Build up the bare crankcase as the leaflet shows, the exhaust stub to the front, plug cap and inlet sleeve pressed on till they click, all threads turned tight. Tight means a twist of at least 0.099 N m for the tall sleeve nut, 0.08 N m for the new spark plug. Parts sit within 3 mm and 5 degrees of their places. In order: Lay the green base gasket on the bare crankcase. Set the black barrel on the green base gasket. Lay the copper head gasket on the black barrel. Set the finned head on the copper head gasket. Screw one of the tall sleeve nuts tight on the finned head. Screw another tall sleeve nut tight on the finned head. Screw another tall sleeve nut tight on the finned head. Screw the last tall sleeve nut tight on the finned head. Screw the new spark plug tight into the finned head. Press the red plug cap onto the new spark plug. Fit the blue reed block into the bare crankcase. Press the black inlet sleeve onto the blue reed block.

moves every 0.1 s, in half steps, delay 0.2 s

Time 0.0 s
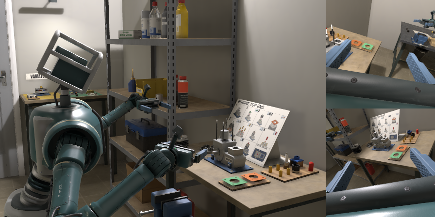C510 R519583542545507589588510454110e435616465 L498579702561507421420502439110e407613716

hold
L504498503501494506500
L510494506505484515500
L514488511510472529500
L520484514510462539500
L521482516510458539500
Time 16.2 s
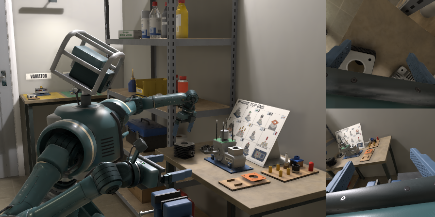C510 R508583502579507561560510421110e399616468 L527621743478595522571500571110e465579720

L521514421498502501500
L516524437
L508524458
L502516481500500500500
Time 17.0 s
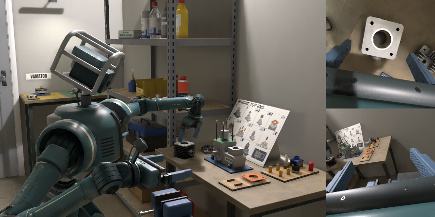C510 R508583501579507561560510421110e399616468 L533624721478595522572500570110e470580719

L495516504
L492530511
L487542515
L486548516500502500483
L486546513
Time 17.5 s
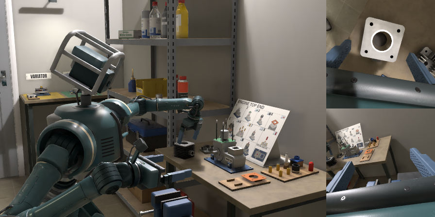C510 R508583501579507561560510421110e399616468 L532628722478595522572500570110e469580719

L489538510
L491528509
L493522508
L497512504
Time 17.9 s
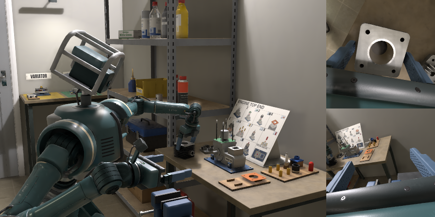C510 R508583501579507561560510421110e399616468 L529637725478595522572500569093e466580720

L498504501
hold
L500500500500500500475
hold
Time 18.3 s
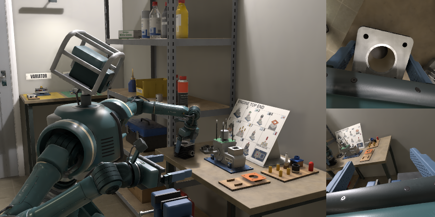C510 R508583501579507561560510421110e399616468 L528640726478595522572500569093e466580720

hold
hold
hold
hold
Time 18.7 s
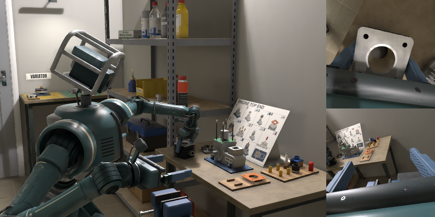C510 R508583501579507561560510421110e399616468 L528640726478595522572500569083e466580720

L502480499500502500500
L505456497497510499500
L513426494492530497500
L522402487489550496500
L535394481489562496500
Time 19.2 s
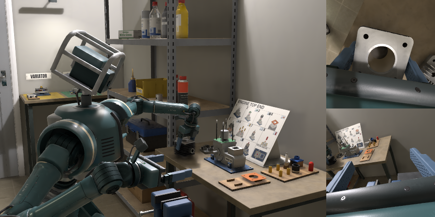C510 R508583502579507561560510421110e399616468 L529635726480595522576501564083e465579720

L546396475489568496500
L551402473489570496500
L552406474493566495500
L541424480496554495500
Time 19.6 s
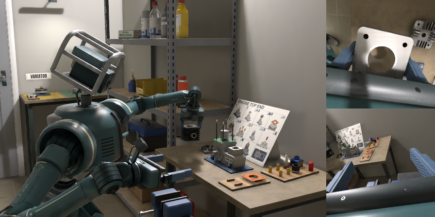C510 R508583502579507561560510421110e399616468 L537614722493598521597503523083e467579719

Re500500500 L531442485498540496500e526484489
L525452488499534498500e517474489
L527446487500536496500e519470489
L537432480499544494500e526468485
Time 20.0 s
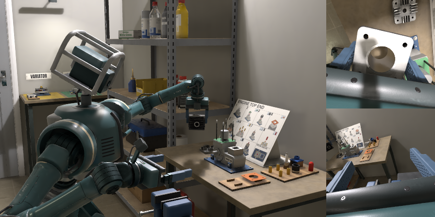C510 R508583502579507561560510421110e399616468 L545601718502598519599501487083e476578717

L550418475501558493500e538464477
L571422463505568493500
L584444452507570492500
L589474445509568491500
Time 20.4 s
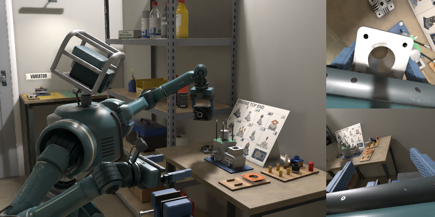C510 R508583502579507561560510421110e399616468 L554586714512598516587497451083e481572714

L584492443509564491500
L569502450510552493500
L551506464508538494500
L528506480505522496500
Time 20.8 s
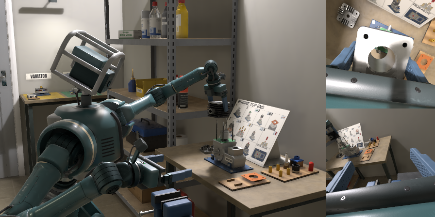C510 R508583502579507561560510421110e399616467 L573582703525596514554498416083e493566706

L509500491
hold
hold
hold
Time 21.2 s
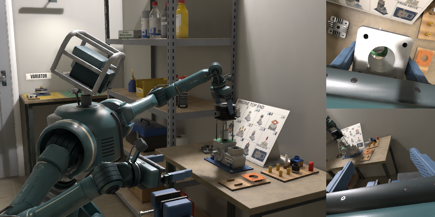C510 R508583502579507561560510421110e399616467 L578584700529595513542500409083e496566703

hold
hold
L496492500
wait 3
L499496498
